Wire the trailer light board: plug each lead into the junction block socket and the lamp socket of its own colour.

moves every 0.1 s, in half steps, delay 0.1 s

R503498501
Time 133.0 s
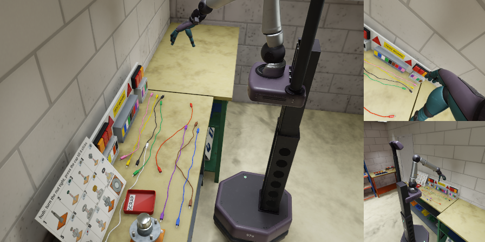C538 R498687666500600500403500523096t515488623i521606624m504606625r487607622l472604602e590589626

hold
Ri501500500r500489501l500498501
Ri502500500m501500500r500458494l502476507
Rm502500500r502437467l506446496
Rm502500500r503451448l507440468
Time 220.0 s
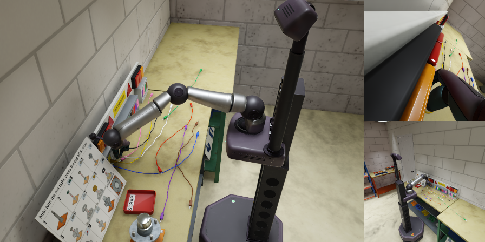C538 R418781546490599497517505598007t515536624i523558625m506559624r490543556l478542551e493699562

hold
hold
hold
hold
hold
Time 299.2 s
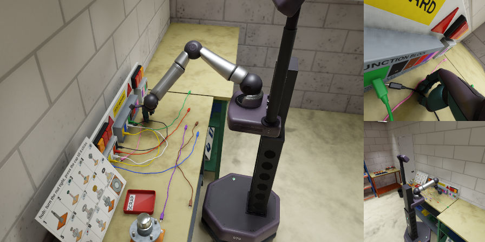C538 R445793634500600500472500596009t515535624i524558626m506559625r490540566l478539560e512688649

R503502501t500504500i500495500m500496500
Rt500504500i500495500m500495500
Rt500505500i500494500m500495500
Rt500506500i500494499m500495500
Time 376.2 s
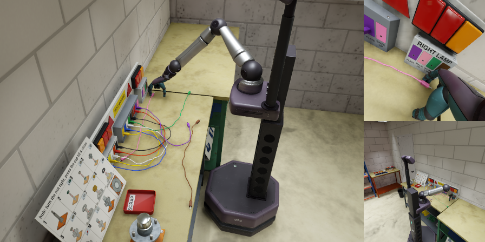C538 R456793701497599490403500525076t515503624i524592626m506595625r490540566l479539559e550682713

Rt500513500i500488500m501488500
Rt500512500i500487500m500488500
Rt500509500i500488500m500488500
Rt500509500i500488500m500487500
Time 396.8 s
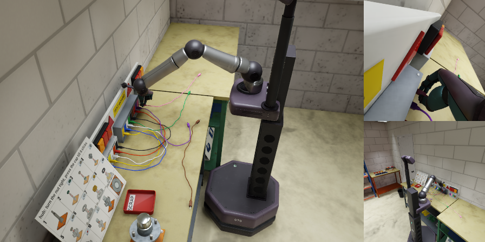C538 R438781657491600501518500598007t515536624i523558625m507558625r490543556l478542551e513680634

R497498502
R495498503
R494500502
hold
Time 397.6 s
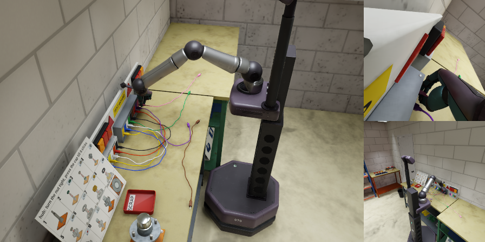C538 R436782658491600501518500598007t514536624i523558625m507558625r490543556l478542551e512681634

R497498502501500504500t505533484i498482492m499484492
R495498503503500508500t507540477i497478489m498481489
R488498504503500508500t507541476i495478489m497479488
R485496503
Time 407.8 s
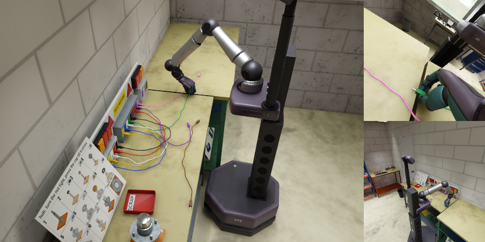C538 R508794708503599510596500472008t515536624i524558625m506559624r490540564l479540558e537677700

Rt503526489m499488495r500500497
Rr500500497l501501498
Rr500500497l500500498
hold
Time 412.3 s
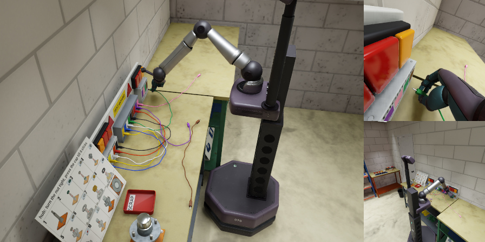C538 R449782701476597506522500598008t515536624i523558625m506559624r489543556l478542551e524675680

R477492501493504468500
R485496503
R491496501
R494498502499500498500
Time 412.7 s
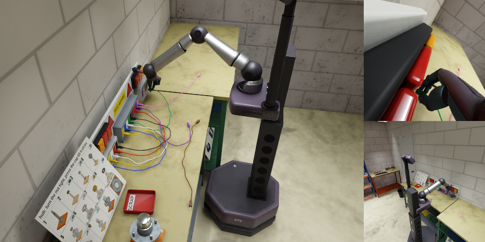C538 R446782701489599503523500597007t515536624i524558625m506559624r489543556l478542551e521680680

hold
R498498501
hold
R498498501
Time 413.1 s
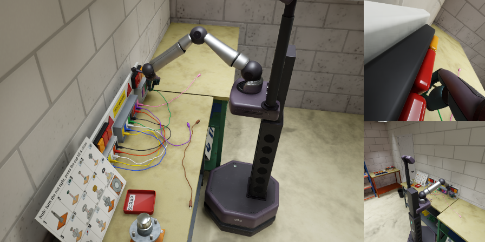C538 R445782701490599502523500597007t515536624i524558625m506559624r489543556l478542551e520681680

R497498502
R494500502
R494498502
hold
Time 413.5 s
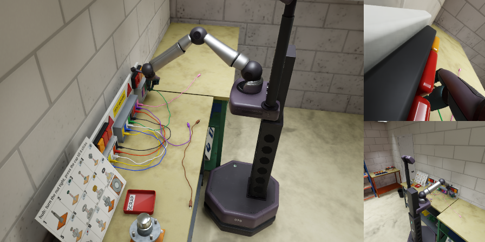C538 R444782701490599502523500597007t515536624i524558625m506559624r489543556l478542551e520682680

R498498501
hold
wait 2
R497498502501500502500t505534483i497482493m499484492
R492498503501500504500t506541476i496479490m499481489
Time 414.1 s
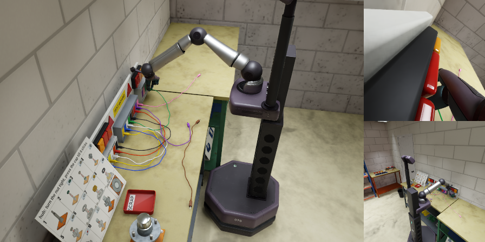C538 R444782701490599503523500597007t515536624i524557625m506559624r489543556l478542551e519682680

R488498504t507542476i495478490m499480489
R485496503
R482496503501500502500i496478489
R480494502
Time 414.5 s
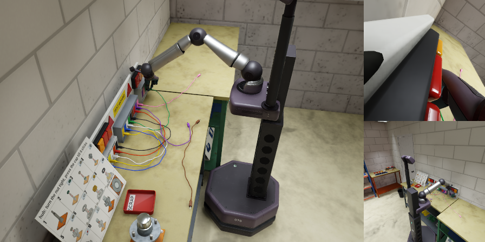C538 R442781701488599503523500597006t513536624i523557625m503558624r489543556l478542551e519683679

hold
R488494501
Rt510542475m502480489
hold
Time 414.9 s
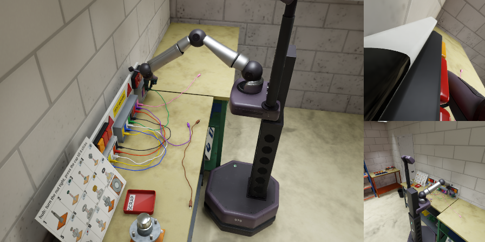C538 R441782702489599503524500597006t512536624i524557625m503558624r489543556l478542551e518684679

hold
R496496501
R500496500
R503498501
R506498498t508533484i496483493m500484492
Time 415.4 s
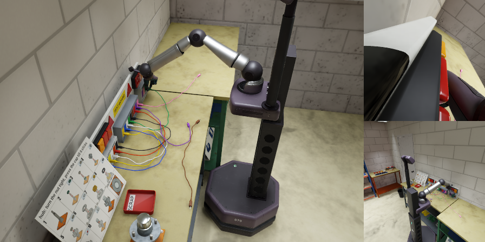C538 R441782702488599503524500597006t513537624i524557625m505558624r489543556l478542551e518684679

R504498499t502512496i498494498m500494498
Rt499499500i500501500m500501500
Rt499497500i500503500m500503500
Rt499496500i500505500m500505500
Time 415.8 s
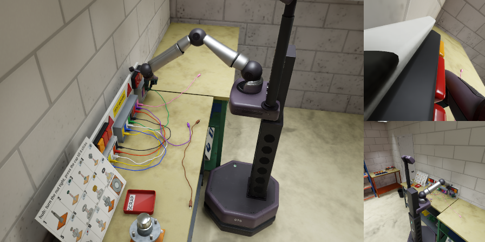C538 R441782702488599503523500597010t513534624i525559625m505560625r489543556l478542551e519683679

Rt501493500i500507500m500508500r500498504l501498504
R503496501t502495500i499505500m501505500r500499503l500499503
R511484502m501500500r500498506l501498505
R527468508500502500500r500499504l500500503
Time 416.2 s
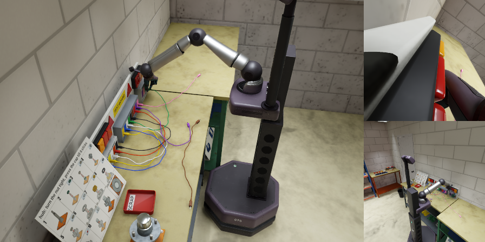C538 R441781701488599503523500597023t514529624i524565625m505567625r490542559l478540554e519683679

R563454524500510500500r500500504l500500503
R597450545500524500500r500500502l500500502
R621462570500550500500r500500502
R631478587499574498500r500500502l501500501
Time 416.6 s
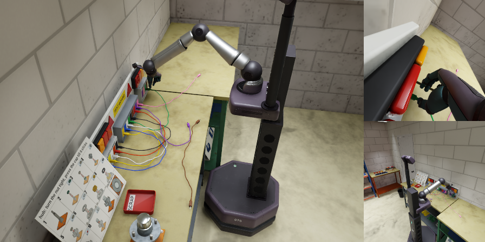C538 R451775706488599504530500595022t514528624i524566625m506565625r490541564l478540558e526673683

R631490599499592498500r500500502l501500501
R632496603499600498500
R630498604499604498500r500499501
R630500604497606499500l500499501
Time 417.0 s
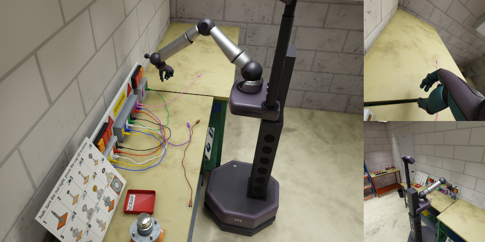C538 R473773722491599509572500569022t514528624i524566625m506565625r490541566l479540559e532672691

R629500603497606499500
R629500603497604499500
R629498603499604498500
R630500604499602498500
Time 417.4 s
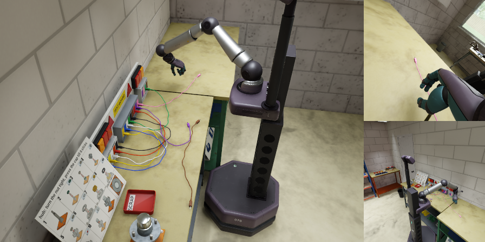C538 R491773736496599511597501524022t514528624i524566625m506565625r490540566l478539560e537675699

R629506603497602499500
R624514599497598499500
R610532585498580501500e545560561
R588548568500558500500
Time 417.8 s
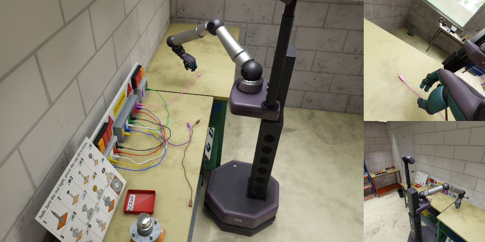C538 R512774753503599510594500467022t514528624i524566625m506565625r490540566l478539560e547681710

R562550544500532500500
R540538526500516500500
R521520512
hold
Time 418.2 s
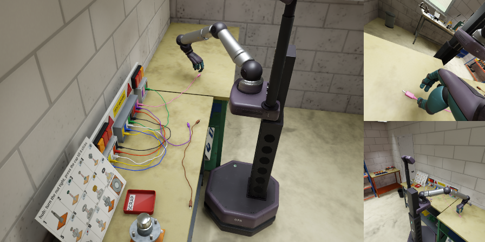C538 R525782763506600508582500443022t514528624i524566625m506565625r490540566l478539560e552690717

hold
hold
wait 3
R501498494
hold
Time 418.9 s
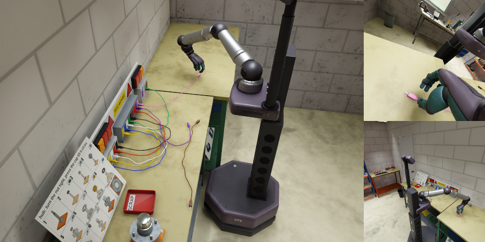C538 R525782764506599508582500443022t514528624i524566625m506565625r490540566l478539560e552690717

hold
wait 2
R503506501
R502514503
R504530509
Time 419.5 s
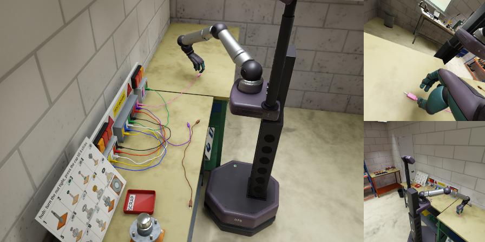C538 R525783763506599508582500443022t514528624i524566625m506565625r490540566l478539560e552691718

R505540511
R505544511
R505540507
R502530503
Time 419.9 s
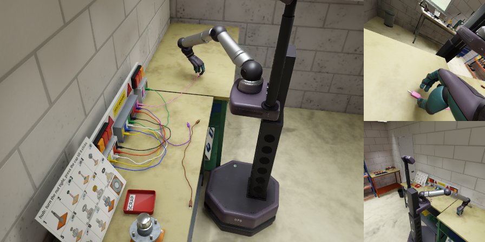C538 R526789765506600508582500443022t514528624i524566625m506565625r490540566l478539560e551697719

R502520499
R502512499
Rt501504500i500495500m501496500
R502504499
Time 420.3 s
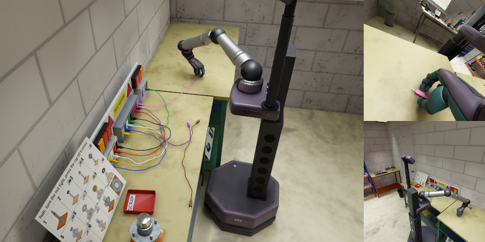C538 R526793766506599508582500443022t515528624i524565625m506565625r490540566l478539560e551699719

Rt500504500i500495500m500496500
Rt500503500i500495500m500496500
R501500497t500503500i500496500m500496501
Rt500504501
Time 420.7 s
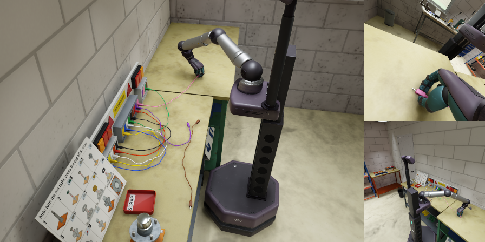C538 R526793766506599508582500443012t515532624i524559626m506560625r490540566l478539560e551700719

Rt501515495i499493497m499495497r500500498l501500499
Rt503529487i497486494m499488493r500500497l501500497
Rt504530485i497485493m499487492
Rt503525489i497487495m499489495r500500497l501501497
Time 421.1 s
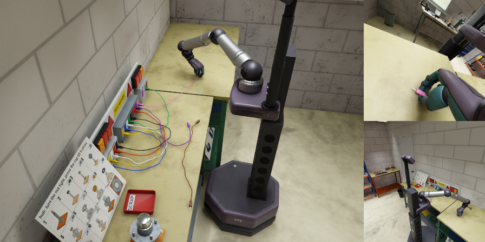C538 R526794766506599508582500443007t515536624i524557625m507558624r490540564l479539558e551700719

Rt503524490r500500497
Rt503523490r500500497l501501498
Rt503522490i498488495m499490495r500500497l500500498
Rt503521491i499488495l500500498
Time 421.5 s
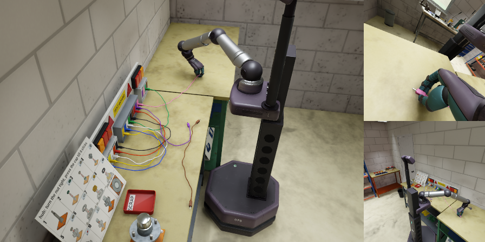C538 R526794766506599508582500443007t515536624i523558625m506558624r490540561l479540555e551700719

Rt503520492m500491496r500501497l500500498
Rt503522491m500490495l500501498
Rt503523490r500501498
hold
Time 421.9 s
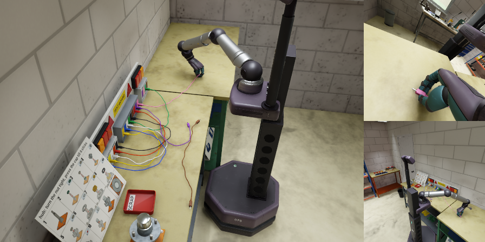C538 R526794766506599508582500443007t515535623i524557625m506558624r490541557l478541552e551700719

hold
R503482498r500501499l500501499
R499462496502498499500
R489428484503490498500
R473404465502476496500i497488495r499502499
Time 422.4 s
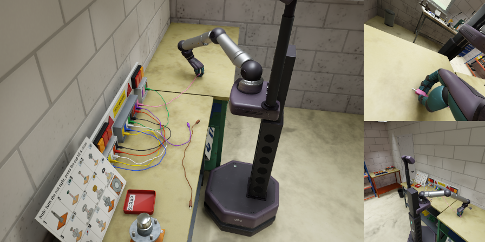C538 R526791766506599509582500443007t515535623i524557625m506558624r490542556l478542551e551696719

R454396440505456494500
R436408418509436492500e466390429
R421440399510422490500e455402417
R413468388513416491500t503524490i498487495m500489495
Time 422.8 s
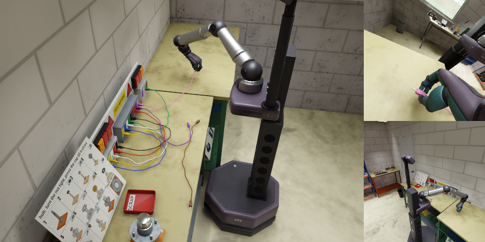C538 R520777759506599512592499461007t515535623i523557625m506558624r490543556l478542551e549683712

R408492381512414492500
R405502381513414494500
R405506381514414495500
R405506381516414499500
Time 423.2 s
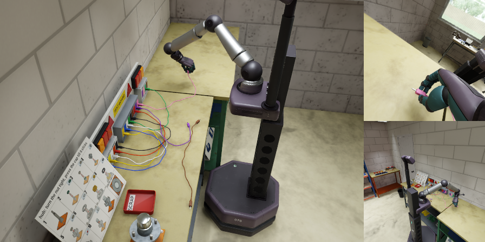C538 R505773741503598522600495508007t515535623i524557625m507558624r489543556l478542551e541672699

R407506379516414501500t503522491i497488495m498490495
R408506381516414501500
R409506383515414504500
R408508384513414505500
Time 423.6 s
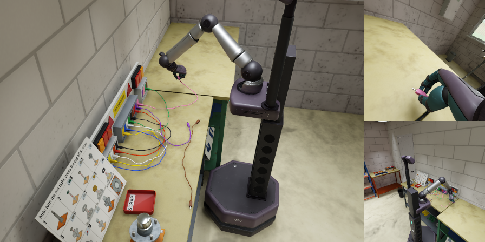C538 R486775720489595529581491558007t515535623i523557625m505558624r489543556l478542551e532666683

R409508386513414508500t503524490i498487495m500489495
R409508386511414509500
R407512394511420509500
R404518406508428509500
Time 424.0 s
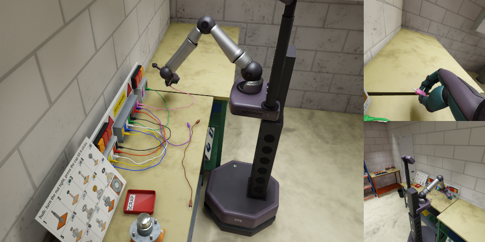C538 R472776703474592528550488586007t515536623i523558625m506558624r489543556l478542551e529664675

R405530439506448508500
R413538473503466505500
R434536497
R456526506t503523491
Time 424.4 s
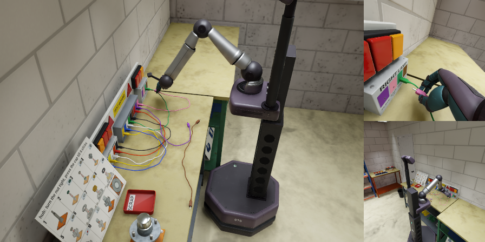C538 R456780691462590520519486597007t515536623i523558625m506558624r489543556l478542551e523668670

R477514506499498503500
hold
hold
hold
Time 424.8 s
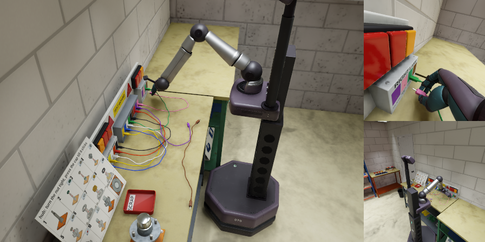C538 R450784691461590519516486598007t515535623i523557625m506558624r489543556l478542551e520673670

Rt503522491i499488495m500490495
hold
hold
Rt502521491
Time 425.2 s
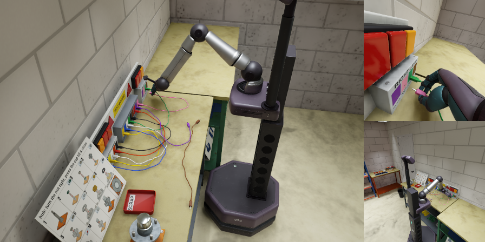C538 R450784691460590519516486598007t515535624i524557625m506558624r489543556l478542551e520673670

hold
R502498503i497489496
Rt503522491
Rt503523491
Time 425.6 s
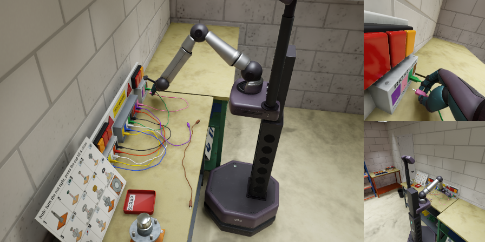C538 R450784691460590519516486598007t514535623i523557625m506558624r489543556l478542551e520673670

hold
Rt504525490i498486495m499489495
hold
hold
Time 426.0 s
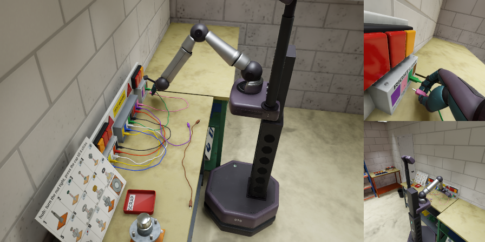C538 R450784692460590519516486598007t515535623i523557625m506558624r489543556l478542551e520673670

R494496502498504487500t503524491i498487495
R487492502496506473500t503523491m499489495
R476488504493510459500t503522492m499490496
R473486504491510452500t503520493i497489496
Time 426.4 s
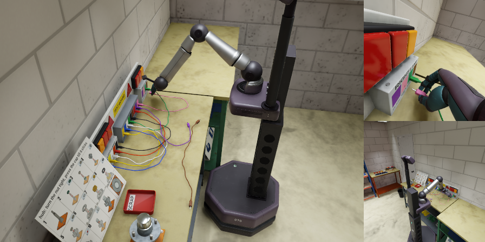C538 R449783692466592520517486597007t515535624i524557625m506558625r489543556l478542551e520674670

R473488504490510458500t503519493i497490496m500491496
R478492500493506468500t502518494
R486496500t502517495i498491497m500493497
R491496501t502516495
